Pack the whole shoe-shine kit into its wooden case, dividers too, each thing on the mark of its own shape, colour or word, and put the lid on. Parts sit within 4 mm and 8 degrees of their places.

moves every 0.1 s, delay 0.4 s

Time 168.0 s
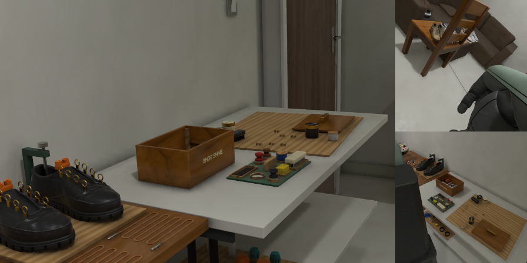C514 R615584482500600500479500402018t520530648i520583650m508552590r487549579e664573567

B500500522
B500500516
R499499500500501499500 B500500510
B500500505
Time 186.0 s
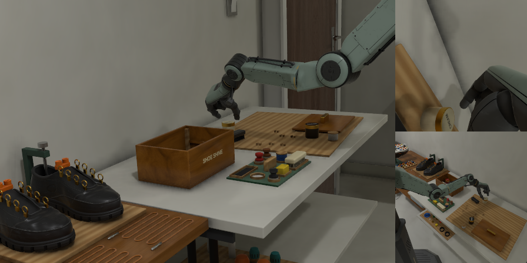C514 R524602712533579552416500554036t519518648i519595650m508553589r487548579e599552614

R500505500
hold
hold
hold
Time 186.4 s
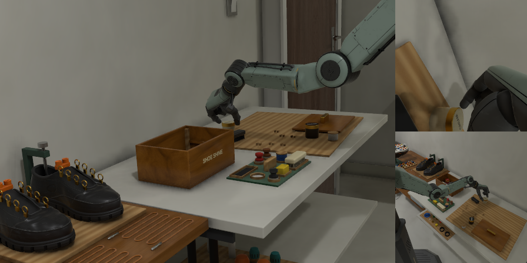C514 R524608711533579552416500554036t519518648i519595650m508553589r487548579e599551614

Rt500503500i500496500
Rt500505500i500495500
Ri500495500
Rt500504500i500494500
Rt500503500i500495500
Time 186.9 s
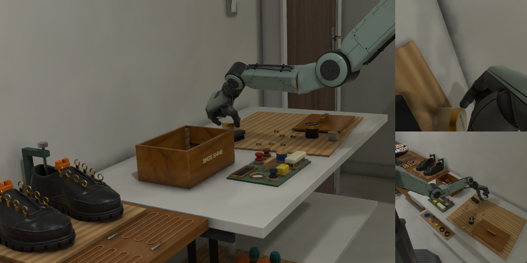C514 R524609711533579552416500554036t519518648i519594650m508553589r487548579e599551614

Rt500503500i500494500
Rt500499500i500498500
Rt501506499i501492498m500500499r500500499
Rt501514498i502486497m500500496r500500496
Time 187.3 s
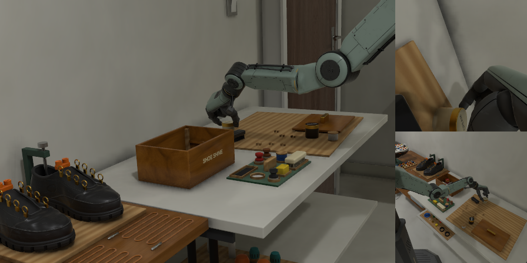C514 R524609711533579552416500554028t519523648i519589650m508553589r487548579e599551614

Rt502519497i503483496
R500497500i502484497m500500496r500500496
R500493499t502519496i502482496m500500496r500500497
R499485494500498500500t501518496m500500496r500500497
R496476486500496500500m500500496r500501497
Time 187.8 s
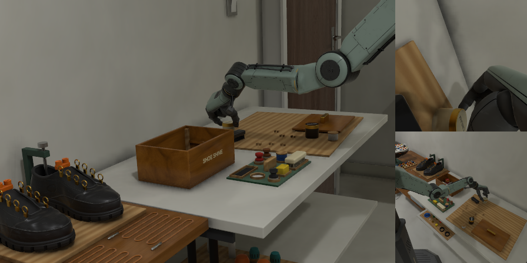C514 R524609711533579552416500554027t519523648i520586650m508553589r487548579e599551614

R491470473500493500500m500500496r500501497
R485469459500490500500
R483472450500488500500m500500497r500501497
R481475446500486500500
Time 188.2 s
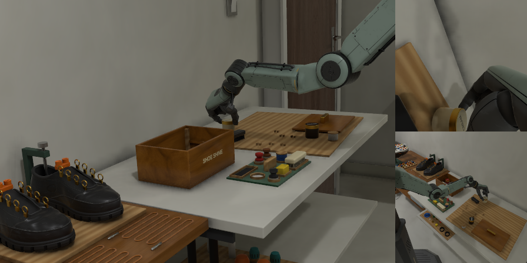C514 R524606711532579552415500553025t520525649i520586650m508553583r487548573e600552613

R480478445500485499500m500501498r500501498
R480480445500486499500
R480482444499486500500m500501498r500501499
R480484443499485500500
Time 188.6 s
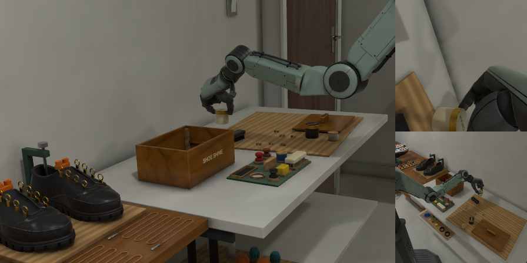C514 R518593694524579557408499540025t520525648i520586650m508553578r487550570e603559605

R480486443500485500500
R480489442500485499500
R480492445499485499500
R482496451499487500500
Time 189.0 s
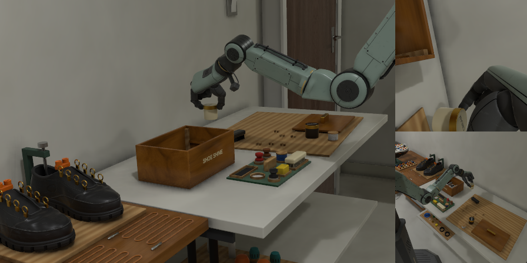C514 R508584670511579561402500518026t520525648i520586650m508554576r487551568e604563596

R486501462499490500500
R491507476499493500500
R496507488
R499504496
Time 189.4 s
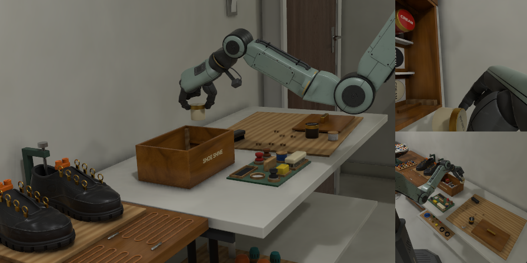C514 R498579646497578562400500495026t520525648i520586650m508554575r487551568e604565588

hold
hold
hold
hold
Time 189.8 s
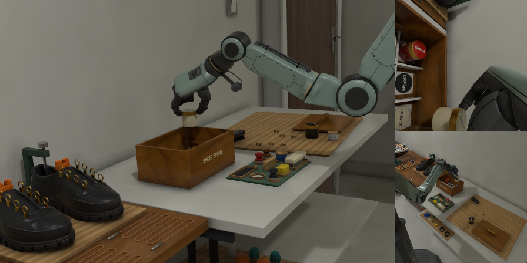C514 R493581634491579561401500485026t520525648i520586650m508554575r487551568e604566584

R500504501
R500510502501500499500
R500518501
R499524500
R500528500
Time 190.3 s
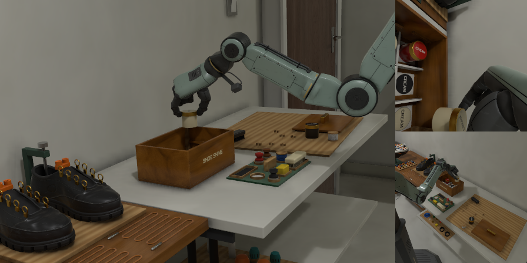C514 R493581634491579561401500485026t520525648i520586650m508554575r487551568e604566584

R500530500
R501528499
R501524499
R500518501
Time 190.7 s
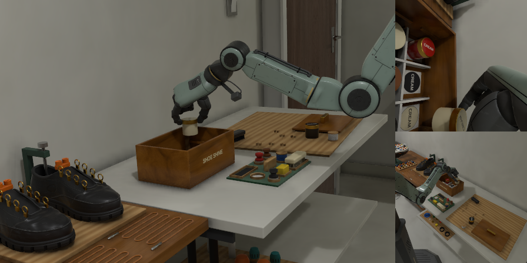C514 R493589634492579561401501485026t520525648i520586650m508554575r487551568e606567584

R499515503
R499512503
R499510502
R500507501
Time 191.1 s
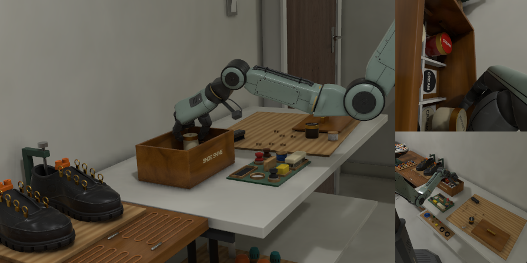C514 R493601634492579561401501485026t520525648i520586650m508554575r487551568e608568583

R500504501
R500503500
hold
hold
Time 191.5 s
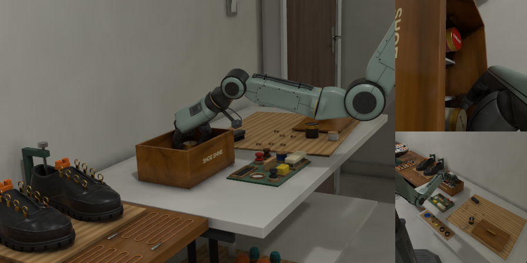C514 R493607635492579561401501485026t520525648i520586650m508554575r487551568e608568583

Rt500513498i502486498
Rt500505499i501495499
Rt500499500i500501500
hold
Ri500501500
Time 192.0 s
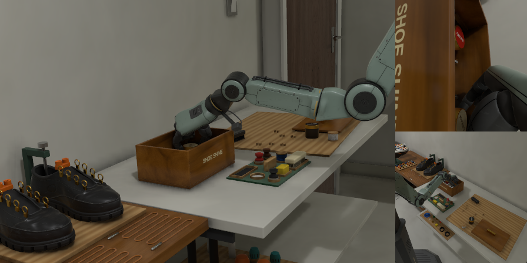C514 R493608636491579561401501485026t520525648i520586650m508554575r487551568e609568583

Rt500499500i500501500
Rt500497500i500503500
hold
Rm500500501r500499501
Rt501500500i500501500m500499507r500498506
R501499500t500501500m500498510r500497508
R501497498m500499510r500498508
R501494497m500500507r500499506
R501490496m500500504r500500504
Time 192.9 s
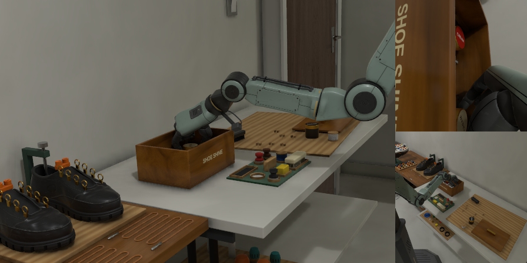C514 R493608636491579561401501485033t519520649i519590650m508554576r487551568e609568583

R501487496m500500503
R501484498
R500479500r500500501
R501472501
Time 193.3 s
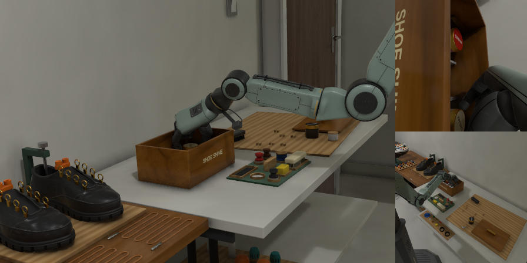C514 R493607635491579561401501485031t519521649i519591650m508552587r487548577e609568583

R505467503
R519468511500499500500
R533473519499499500500
R544481525
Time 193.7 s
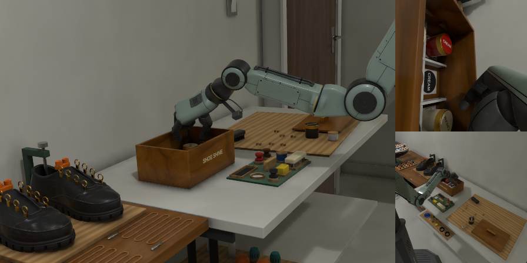C514 R493598634491579561401501485031t519521649i519591650m508552589r487548579e608568583

R551489529
R554496530499499499500
R554500530
R553503530499500499500
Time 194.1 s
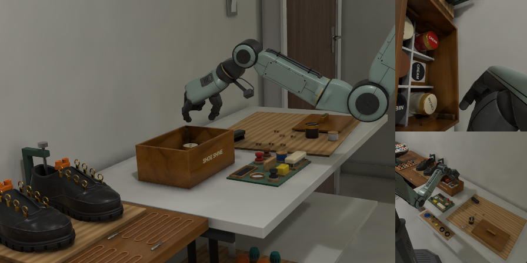C514 R504585639490579561401500483031t519521649i519591650m508552589r487548580e611569585

R553506530499500499500
R554507531
R554508530499499499500
R553510530
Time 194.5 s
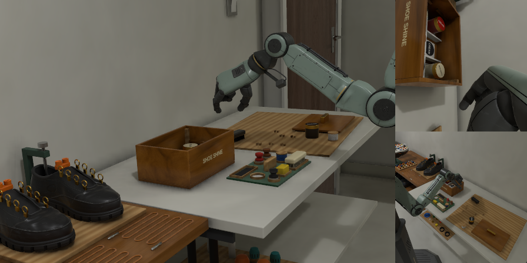C514 R527583652489580559402500482031t519521649i519591650m508552589r487548580e625574586

R553511530
R553512530499500499500
R552513530499499499500
R552516529
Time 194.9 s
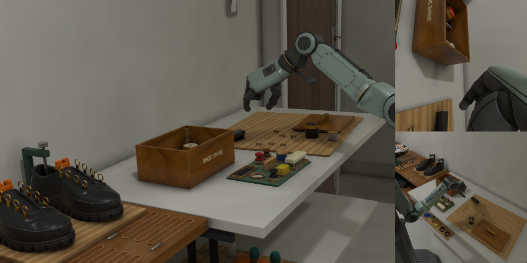C514 R551586664488581558402500480031t519521649i519591650m508552589r487548580e637577586

R551517529
R546518526499500499500
R539518522
R527517515
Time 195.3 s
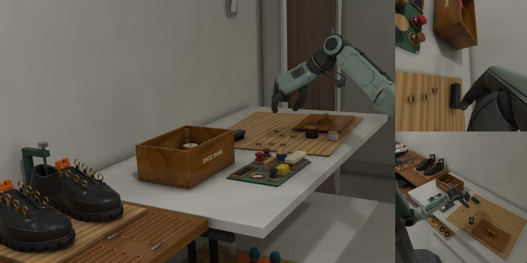C514 R575591677487581557402500478031t519521649i519591650m508552589r487548580e645578585

R515514508500500499500
R505507503
R501502501
hold
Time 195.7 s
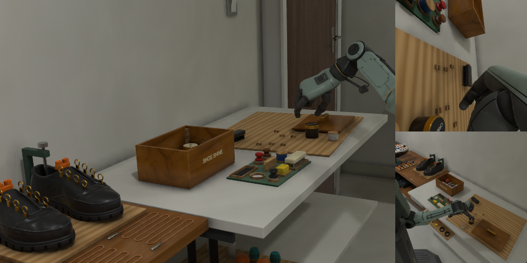C514 R592598686487582556403499478031t519521649i519591650m508552589r487548580e649578587

hold
R500504499t500498500i500502500
R500510499t500496500i500504500
R500513499
R500512500t500498500
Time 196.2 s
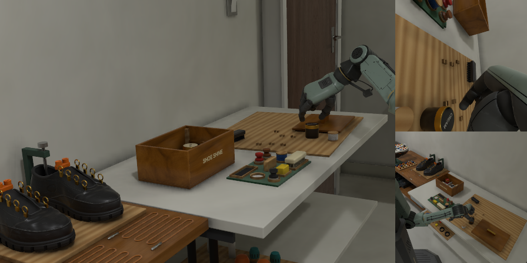C514 R596602689487582556403500478031t519521649i519591650m508552589r487548580e650578587

R500510500
R500507500
R500504500
hold
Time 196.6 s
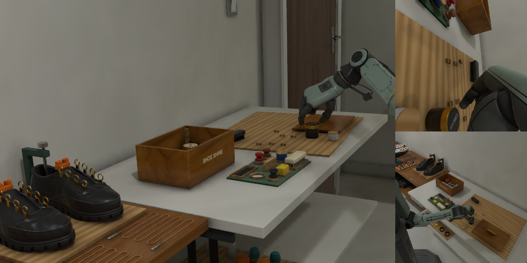C514 R596606688487582556403500478036t519518649i519594650m508552589r487548580e650578586

hold
hold
Rt500504500i500496500
Rt500506500i500495500
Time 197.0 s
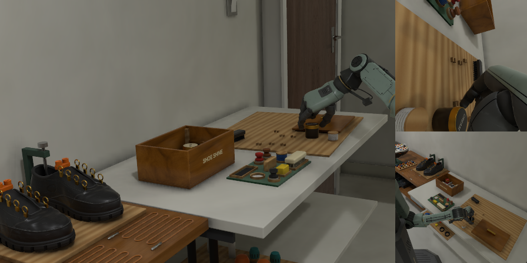C514 R596609688487582556403500478037t519518649i519595650m508552589r487548580e650578585

Ri500495500
Rt500504500i500495500
Rt500503500i500495500
Rt500503500i500495500
Rt500502500i500497500
Rt501509498i501491498m500500497r500501497
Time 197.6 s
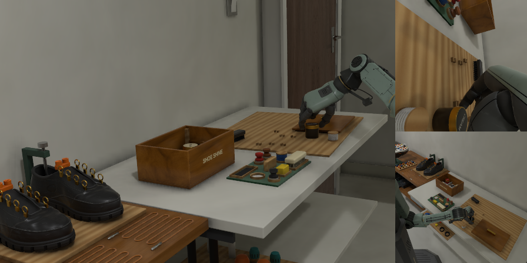C514 R596609688487582556403500478031t519522649i519591650m508552589r487548580e650578585

Rt502516497i502485497m500500496r500500496
Rt502517496i503483496
R500497500t501518496i502482496m500500496r500500497
R500492499m500500496r500500497
R495483497i502482496m500500496r500500497
R487473492m500500496r500500497
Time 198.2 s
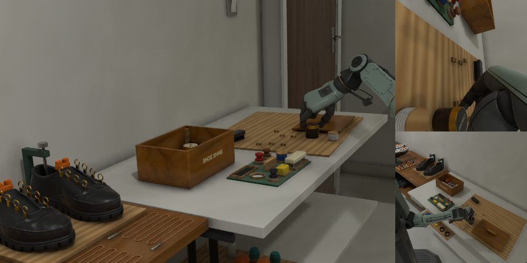C514 R596609688487582556403500478025t519525648i520586650m508552586r487549577e650578585

R475467484m500500496r500501497
R462468475500499500500
R453471470500498500500t501518497m500501497r500501497
R450476467500498500500
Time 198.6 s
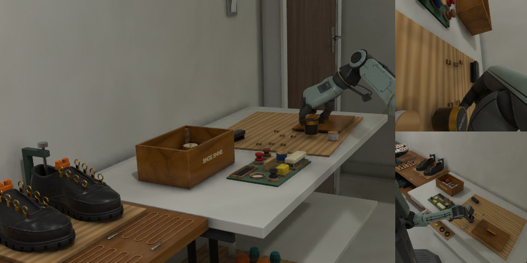C514 R595604687487582556403500478025t520525648i519586650m508552582r487548573e650578586

R448480467500498501500
R448484466500497501500m500501499r500501498
R448486465
R447487465499498501500
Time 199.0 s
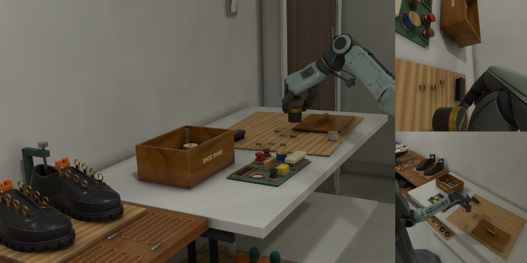C514 R577591677487582556403501476025t520525648i520586650m508553578r487550570e647578586

R446488466499497501500
R447491466
R447492465500498501500
R446492465500497501500
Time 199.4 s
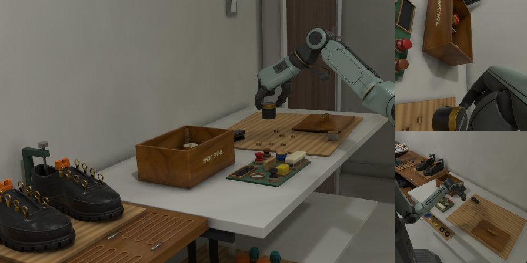C514 R553584662486582556403501474026t520525649i520586650m508554576r487551567e640577586

R446493465
R446495465500498501500
R446497465500497501500
R446498466
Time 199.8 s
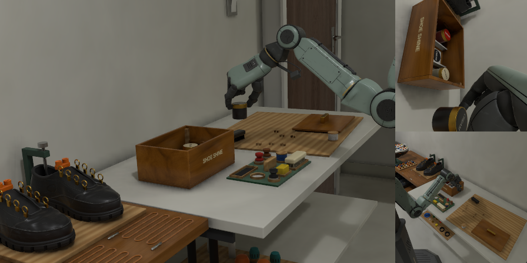C514 R529579647484582555404501471026t520525649i520586650m508554576r487551567e629575587

R448501467500497501500
R453504469
R463506476499498501500
R477508486
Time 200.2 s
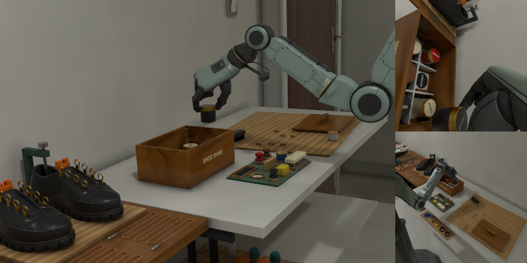C514 R505578632482582555405501468026t520525649i520586650m508554576r487551567e614570586

R489508494
hold
hold
hold
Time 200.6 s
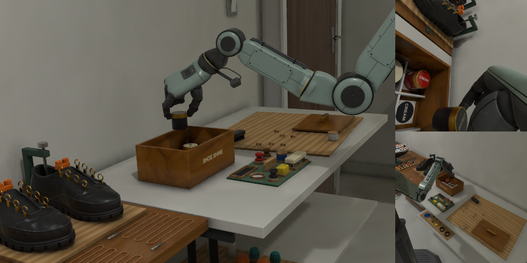C514 R485579619481582554406500466026t520525649i520586650m508554576r487551567e601564583

hold
hold
hold
R500500501
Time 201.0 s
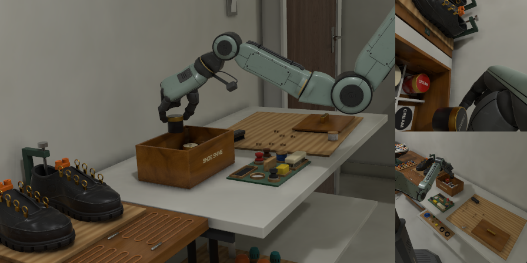C514 R484581619480582554406500466026t520525649i520586650m508554576r487551567e600563583

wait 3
R500504500501500499500
R499509500
R499517500
R500524500
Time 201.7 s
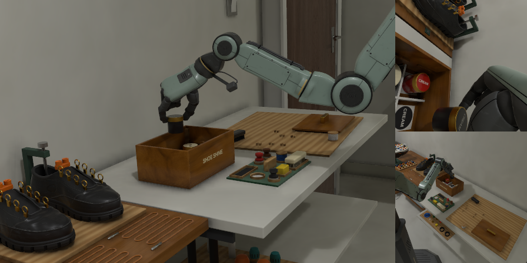C514 R484581619480582554406500466026t520525649i520586650m508554576r487551567e600563583

R500529500
R500530500
R500527499
R500523499
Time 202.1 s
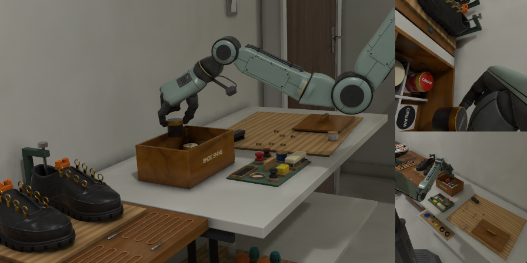C514 R483585619481582554406501466026t520525649i520586650m508554576r487551567e600564583

R500519500
R499516501
R499512501t500518496r500501500
R499509501
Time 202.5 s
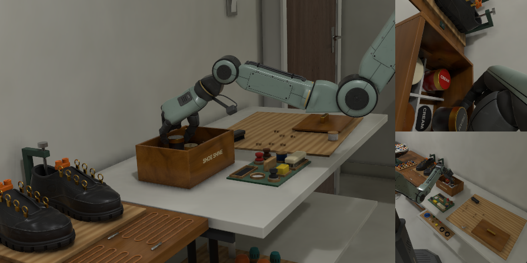C514 R483598619481582554406501466026t520525649i520586650m508554576r487551567e603565582

R499507501
R499505500
hold
hold
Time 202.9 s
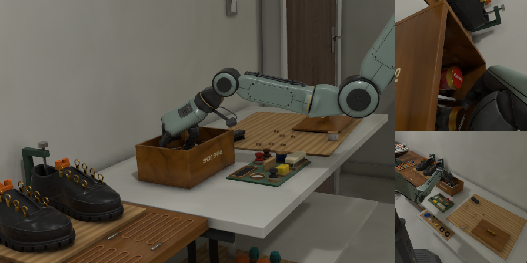C514 R483606620481582554406501466026t519525649i520586650m508554576r487551567e604566582

hold
hold
Rt501513498i502486498
Rt500505499i501495499
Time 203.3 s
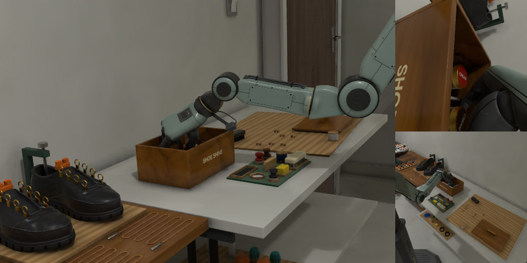C514 R482608620481582554406501466026t519525649i520586650m508554576r487552567e604566582

Rt500499500i500501500
hold
Rt500499500
Ri500501500
Rt500497500i500503500
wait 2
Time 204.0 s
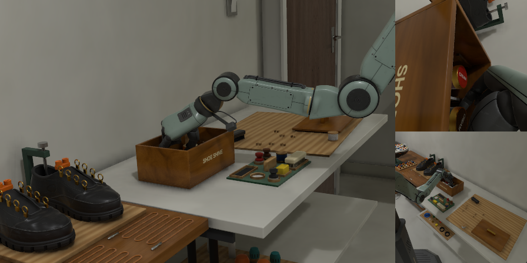C514 R482608620481582554406501466029t519524649i520588650m508554576r487552567e604566582

Rm500499505r500498505
Rm500498509r500497507
R502497499m500498509r500497508
R503493499t501500500m500500507r500499507
R503490499m500500505r500500505
R502486499
